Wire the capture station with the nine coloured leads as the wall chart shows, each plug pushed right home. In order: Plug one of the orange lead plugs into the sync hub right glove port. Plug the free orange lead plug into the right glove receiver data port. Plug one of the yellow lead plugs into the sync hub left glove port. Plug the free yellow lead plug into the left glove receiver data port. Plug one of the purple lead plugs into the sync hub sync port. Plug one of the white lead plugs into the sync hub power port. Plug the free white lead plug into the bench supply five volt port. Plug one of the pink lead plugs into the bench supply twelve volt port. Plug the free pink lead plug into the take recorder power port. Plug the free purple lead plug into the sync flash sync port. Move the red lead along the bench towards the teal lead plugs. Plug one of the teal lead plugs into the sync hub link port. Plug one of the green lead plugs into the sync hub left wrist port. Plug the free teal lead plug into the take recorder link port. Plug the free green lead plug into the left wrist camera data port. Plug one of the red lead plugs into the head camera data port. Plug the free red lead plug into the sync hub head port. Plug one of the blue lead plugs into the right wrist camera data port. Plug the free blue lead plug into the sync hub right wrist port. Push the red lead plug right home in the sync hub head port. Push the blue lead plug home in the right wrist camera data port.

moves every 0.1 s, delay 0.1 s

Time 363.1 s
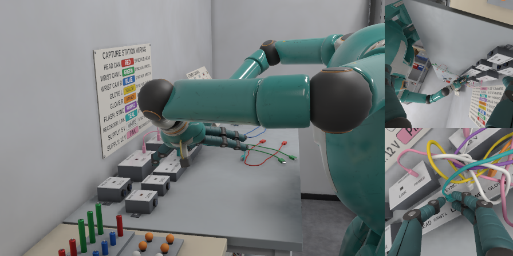C514 R483601596435574516558535573008t500487646i512512647m488511647e568523632 L496567462530567568405525517126t500601626i512398629m488398628e545525390

Rt500506500i500494500m500494500
Rt500500499i500493500m500494500
Ri500493499m500494500
Rt500502499i500497499m500497500
Rt500508498i500495497m500498498
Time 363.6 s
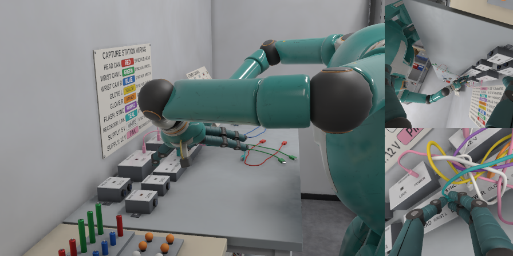C514 R483601596435574516558535573000t500487646i512506648m488503647e569522632 L496567462530567568405525517126t500601626i512398629m488398628e545525390

Rt500512496i500494496m500496497
Rt500512496i500492496
Rm500495498
Rt500511495i500490496
Rt500512494i500489495m500494497
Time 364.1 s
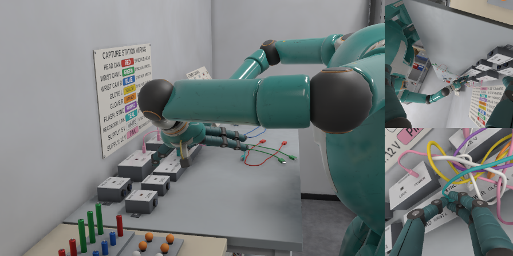C514 R483601596435574516558535573000t500491646i512508648m488502646e569522632 L496567462530567568405525517126t500601626i512398629m488398628e545525390

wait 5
R500502500
R500503500
hold
hold
R499504499
R499506499499500500500
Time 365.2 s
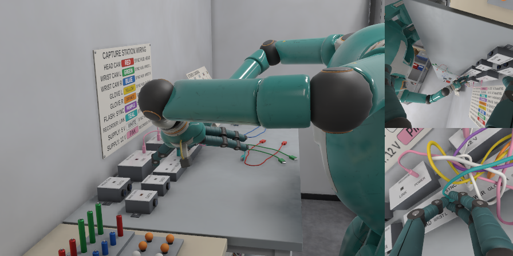C514 R482601596435574517558535573000t500492645i512508648m488501645e568523632 L496567462530567568405525517126t500601626i512398629m488398628e545525390

R499508499
R499510499
R500512499
R500513499
R500513499
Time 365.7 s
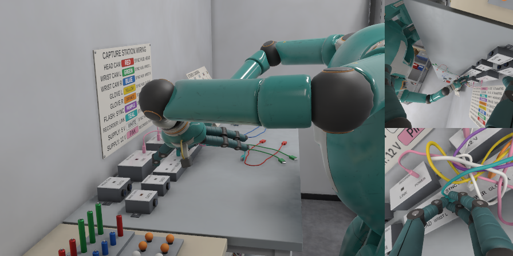C514 R482601596434573517558536573000t500491645i512507647m488501644e569524631 L496567462530567568405525517126t500601626i512398629m488398628e545525390

hold
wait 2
R500507500t500510496i500491496m500498499
R500501500t500501498i500500498m500506501
R500500500t500491500i500509499m500516502e500495500
R501500501t500488500i500512499m500518502e500495499
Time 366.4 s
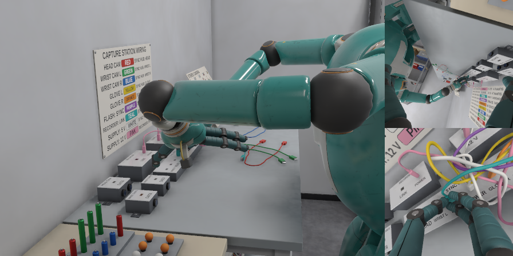C514 R482601596435574516558535573000t500491645i512508647m488503645e568523632 L496568462530567568405525517126t500601626i512398629m488398628e545525390

R502498500t500487501i500513500
R504495499t500494501i500507501
R508491497
R513486496
R519480496499500499500
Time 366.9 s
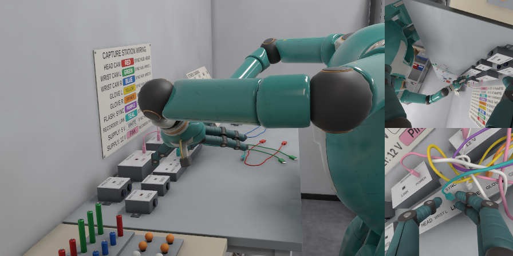C514 R485598595435574516558535573025t500478646i512521647m488519647e571519633 L496567462529567568405525517126t500601626i512398629m488398628e545525390

R525476496498501498500
R533476498495503494500
R541481500490505490500e526475514
R548486503486506486500
R554492506483508482500
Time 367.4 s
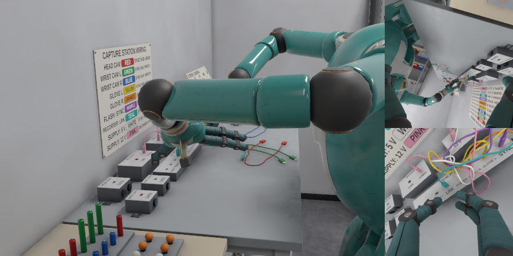C514 R503586595444582511566536566025t500478646i512521647m488520647e584508641 L496567462530567568405525517126t500601626i512398629m488398628e545525390

R554497507482509481500
R553502507481509481500
R552507506481509481500
R552510507481509481500
R552512507481509480500e532498505
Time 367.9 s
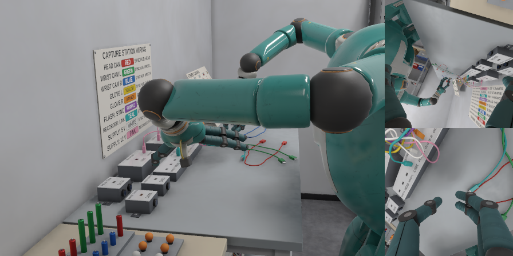C514 R533586599477596488587526542025t500478646i512521647m488520647e605503648 L496567462529567568405525517126t500601626i512398629m488398628e545525390

R551513507481509481500e530498503
R550513507481508481500
R550512507481508481500
R551513507481509481500
R549513507482509482500
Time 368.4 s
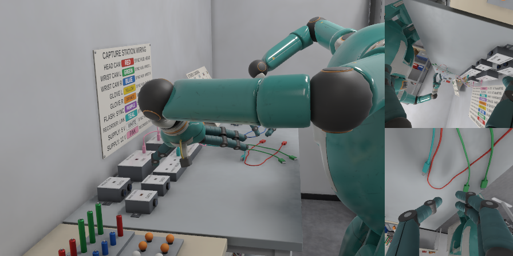C514 R562593603507589456598502521025t500478646i512521647m488520647e621504650 L496567462530567568405525517126t500601626i512398629m488398628e545525390

R543515505484508483500
R535517504485507485500
R522520503488505488500
R511522502492503491500
R504518501495502495500
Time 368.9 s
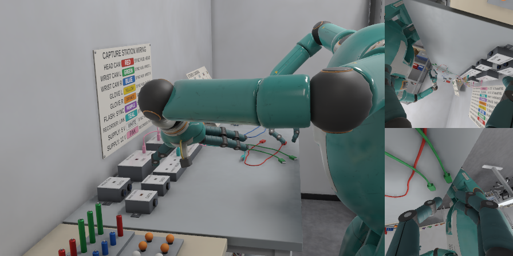C514 R582603606524569432597477510025t500478646i512521647m488520647e621510651 L496567462529567568405525517126t500601626i512398629m488398628e545525390

R501511500498502497500
R500505500
R500502500500500500500
hold
hold
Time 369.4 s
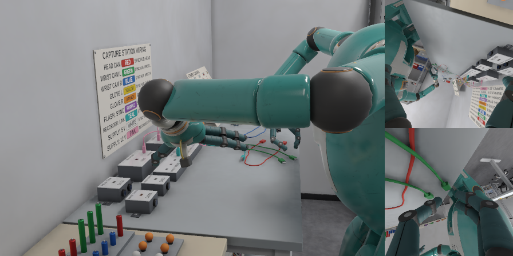C514 R582606606524567430596475509025t500478646i512521647m488520647e619512651 L496567462530567568405525517126t500601626i512398629m488398628e545525390

hold
hold
R500499500
hold
R500499500
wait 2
